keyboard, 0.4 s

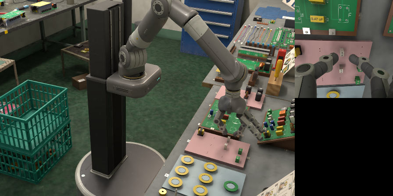R 384 810 1166, 9 99 -4, 91 -10 -41, 23, tips 0 -24 176, 30 125 157, 0 22 178, -30 125 157. Base. Camera 881, 2 49 87, 100 -3 0

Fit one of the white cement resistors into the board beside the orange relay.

> a1 f18 e1 x3 thumb 0 1 0 middle 0 -1 0
